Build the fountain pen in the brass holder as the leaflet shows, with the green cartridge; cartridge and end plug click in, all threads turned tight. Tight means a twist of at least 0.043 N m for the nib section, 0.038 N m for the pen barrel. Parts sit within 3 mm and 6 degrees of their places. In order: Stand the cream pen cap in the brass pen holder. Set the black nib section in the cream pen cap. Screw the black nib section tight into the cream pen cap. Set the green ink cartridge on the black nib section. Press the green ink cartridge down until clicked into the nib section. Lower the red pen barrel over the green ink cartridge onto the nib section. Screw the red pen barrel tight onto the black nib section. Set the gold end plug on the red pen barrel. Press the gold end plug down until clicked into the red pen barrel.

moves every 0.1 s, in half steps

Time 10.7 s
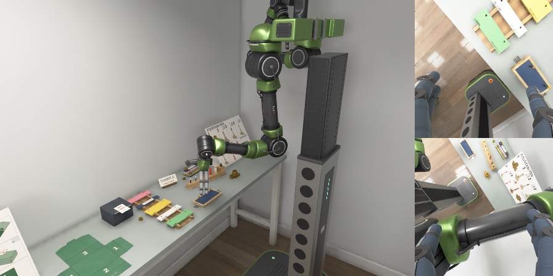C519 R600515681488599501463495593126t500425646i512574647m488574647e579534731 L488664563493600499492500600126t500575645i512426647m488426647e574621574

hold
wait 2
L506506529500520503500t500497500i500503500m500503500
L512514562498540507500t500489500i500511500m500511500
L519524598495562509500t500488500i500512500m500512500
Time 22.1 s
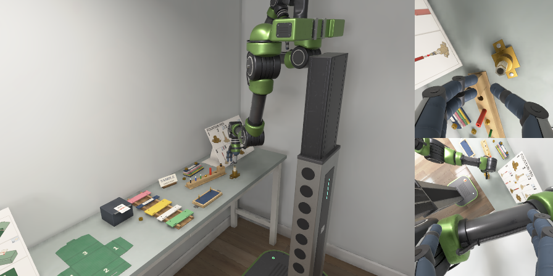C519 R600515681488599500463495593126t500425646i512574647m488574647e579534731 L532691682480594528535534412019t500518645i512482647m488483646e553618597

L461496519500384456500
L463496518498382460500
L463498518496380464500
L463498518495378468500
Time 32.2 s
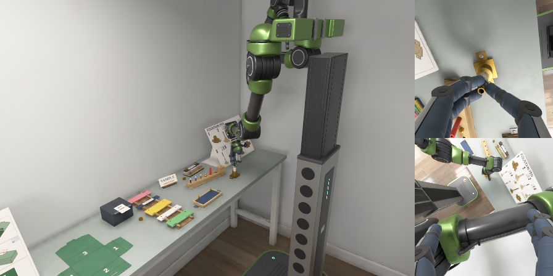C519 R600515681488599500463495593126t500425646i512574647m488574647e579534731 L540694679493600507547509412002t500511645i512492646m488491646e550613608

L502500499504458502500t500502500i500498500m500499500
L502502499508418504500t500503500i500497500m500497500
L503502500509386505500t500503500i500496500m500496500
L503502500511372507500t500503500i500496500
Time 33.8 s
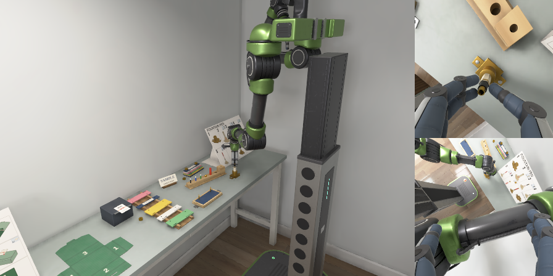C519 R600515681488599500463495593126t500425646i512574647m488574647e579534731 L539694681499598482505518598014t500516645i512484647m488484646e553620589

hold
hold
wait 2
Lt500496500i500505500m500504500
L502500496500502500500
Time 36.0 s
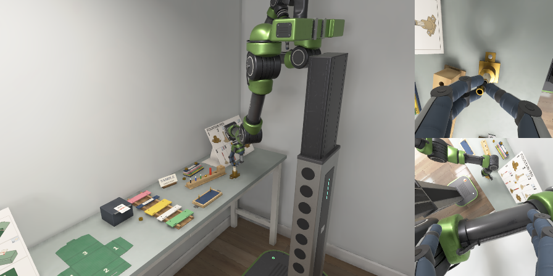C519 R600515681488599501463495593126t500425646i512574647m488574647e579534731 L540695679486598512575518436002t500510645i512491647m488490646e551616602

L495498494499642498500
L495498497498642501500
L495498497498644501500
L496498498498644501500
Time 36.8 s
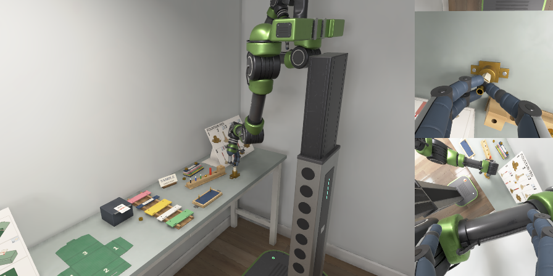C519 R600515681488599500463495593126t500425646i512574647m488574647e579534731 L538695679514598512428518433002t500510645i512491647m488491646e553617601

L498498501500644503500
L500498503501644502500
L501498502500644500500
L503500503501642502500
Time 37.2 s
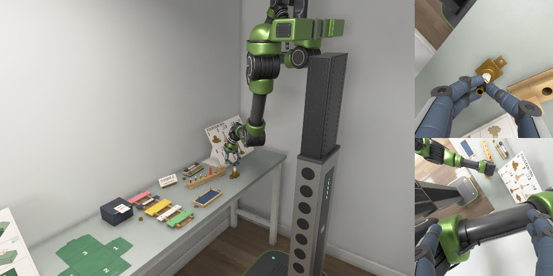C519 R600515681488599500463495593126t500425646i512574647m488574647e579534731 L538695680518598500402518496002t500510645i512491647m488491646e554618596

L503498503501642502500
L504500502503642500500
L504498502502642499500
L504500499503634500500
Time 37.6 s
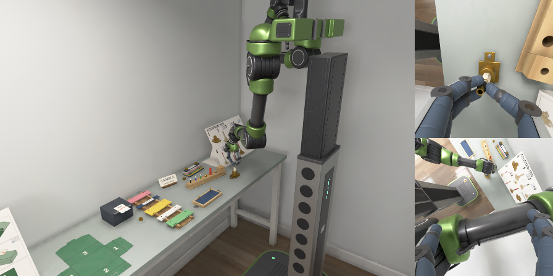C519 R600515681488599500463495593126t500425646i512574647m488574647e579534731 L539695681512598486436519574002t500510645i512491647m488491646e554620591

L503498500503598500500
hold
hold
hold
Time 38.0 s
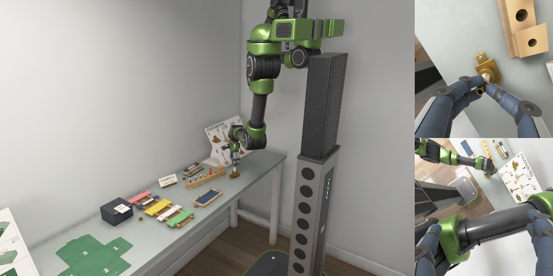C519 R600515681488599501463495593126t500425646i512574647m488574647e579534731 L539695681505598483472517594002t500510645i512491647m488491646e554620590

hold
hold
Lt500497499i500503499m500503499
L500500497500492500500t500501500i500501500m500501500
L499500496500456500500t500502500i500499500m500498500
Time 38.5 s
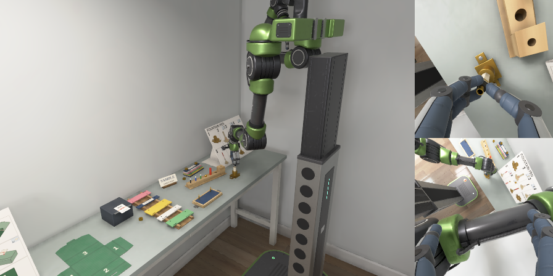C519 R600515681488599500463495593126t500425646i512574647m488574647e579534731 L539695681505598483471517594003t500511645i512491647m488490646e554620589

L498500494500414500500t500502500i500497500m500497500
L496498493500380500500t500503500i500496500m500496500
L495498494500364500500i500496500
L495498494501358502500
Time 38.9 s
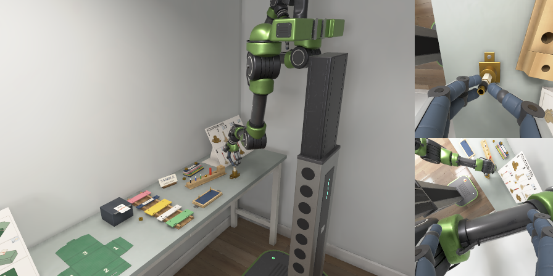C519 R600515681488599500463495593126t500425646i512574647m488574647e579534731 L539695680514598488427519565010t500515645i512487647m488487646e554620591

L496498495501358502500
L498498494500358503500i500498500m500499500
L498498494500358503500t500501500m500499500
L499498493500356503500m500499500
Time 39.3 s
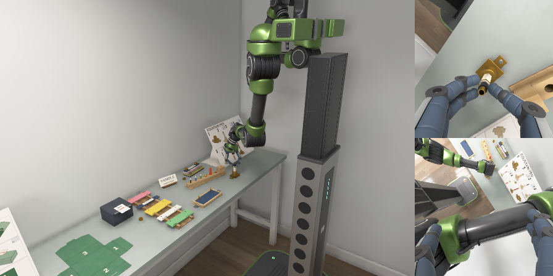C519 R600515681488599500463495593126t500425646i512574647m488574647e579534731 L539695680519598501402519493013t500515645i512485647m488486646e554618596

L501498492500356503500
L502498493498356501500
L502498493498358501500t500501500
L503498495498358501500
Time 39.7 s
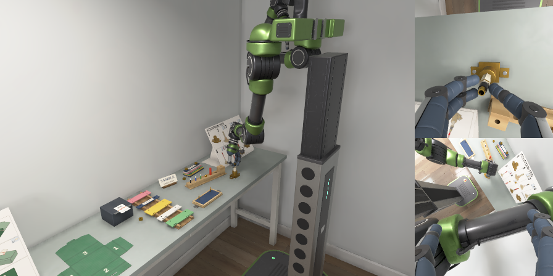C519 R600515681488599500463495593126t500425646i512574647m488574647e579534731 L539695679512598514437518425014t500516645i512485647m488485646e553616601

L505498493498358501500
L505498496500358500500
L505498496499358498500
L505498496499358498500
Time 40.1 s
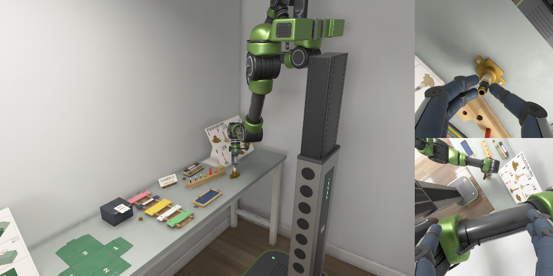C519 R600515681488599500463495593126t500425646i512574647m488574647e579534731 L540695679498598518509518402015t500517645i512485647m488485646e552615603

L505498496499356498500
L503498497500356500500
L504498499500356500500
L503498500499358498500
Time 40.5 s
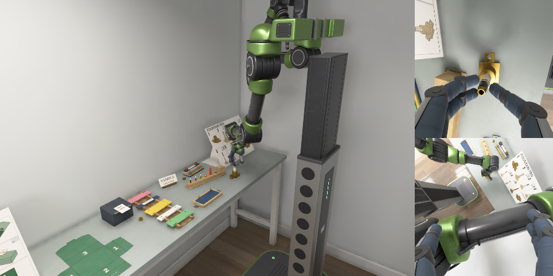C519 R600515681488599500463495593126t500425646i512574647m488574647e579534731 L540695680485598511577518439015t500517645i512485647m488485646e550616601

L504498502500358497500
L503500500500358497500
L501498502502356499500
L500498503500356500500
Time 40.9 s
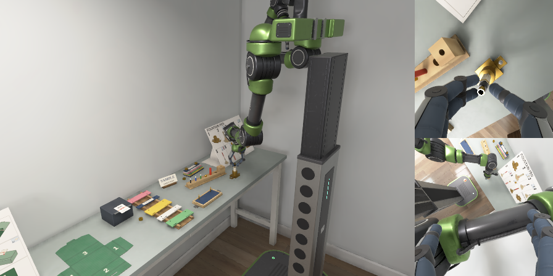C519 R600515681488599500463495593126t500425646i512574647m488574647e579534731 L540695680482598498598518512015t500517645i512485647m488485646e551618597

L500498503500356500500
L498498501502358499500
L498498501503358500500
L498498501503358500500
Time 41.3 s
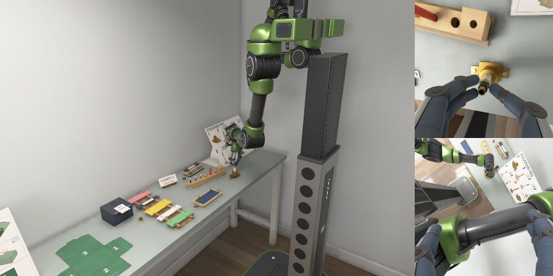C519 R600515681488599500463495593126t500425646i512574647m488574647e579534731 L539695680488598486567519572015t500517645i512485647m488485646e552619592

L498498501503366500500
L498498501503402500500
L500498500503444500500
hold
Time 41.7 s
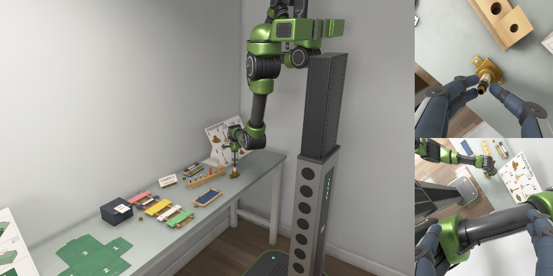C519 R600515681488599500463495593126t500425646i512574647m488574647e579534731 L539695681499598482504518598015t500517645i512485647m488485646e553620590

hold
hold
hold
hold
Lt500496500i500506499m500505500
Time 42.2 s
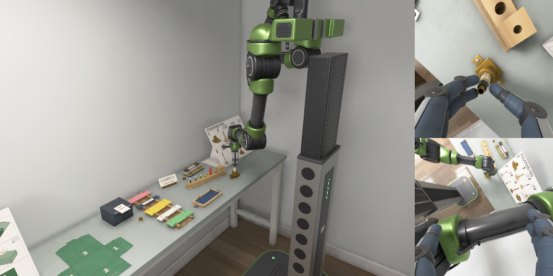C519 R600515681488599500463495593126t500425646i512574647m488574647e579534731 L539695681500598482501518598015t500517645i512485647m488485646e553620589

L500500497500502500500
L500500497500504500500t500496500i500505500m500505500
L500498497500514500500t500496500i500504500m500505500
L503498497500550500500t500501500i500504500m500505500
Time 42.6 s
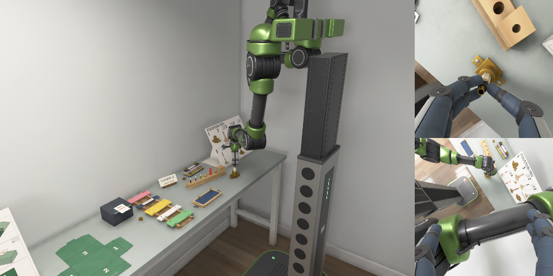C519 R600515681488599500463495593126t500425646i512574647m488574647e579534731 L539695681499598482506518598005t500513645i512490647m488490647e553620589

L505498496500590500500t500499500i500501500m500501500
L506500495500620500500t500495498i500503498m500503498
L505500496502634499500t500491496i500506497m500505497
L505500496502640499500t500489495i500508496m500507496
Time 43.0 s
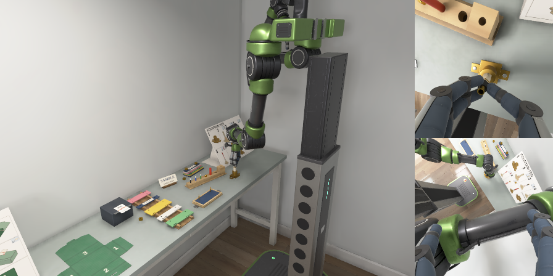C519 R600515681488599500463495593126t500425646i512574647m488574647e579534731 L540695680488598486563519575003t500512645i512491646m488492646e552619591

L505498496500640497500t500491496m500506497
L505498493500642497500i500508497
L502498493500642497500
L501498492500642497500
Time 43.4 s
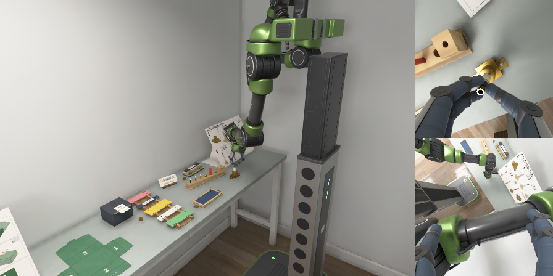C519 R600515681488599500463495593126t500425646i512574647m488574647e579534731 L540695680482598499598518508002t500511644i512492646m488493645e551618596

L499498493500640497500
L499498493499640498500
L499498493499640498500
L498498494499640498500
